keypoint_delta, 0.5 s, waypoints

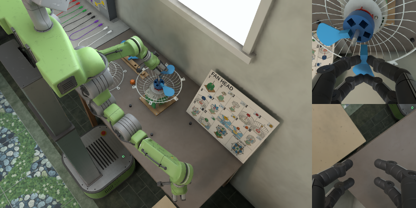R 96 1252 327, 0 100 1, -12 -1 99, 36, tips 19 -26 147, 18 26 146, -18 26 147, -18 -26 147. L 38 1124 925, 56 82 10, -42 17 89, 6, tips 19 11 147, 18 -12 146, -18 -5 145, -18 5 145. Base. Camera 1350, 0 84 54, 100 0 0

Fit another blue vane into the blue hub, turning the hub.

R500500502500499492499501501t500500500i500500500m500500500r500501500 L509516484505496492499498504t500493497i501511496m500507497r500493497 B500500500
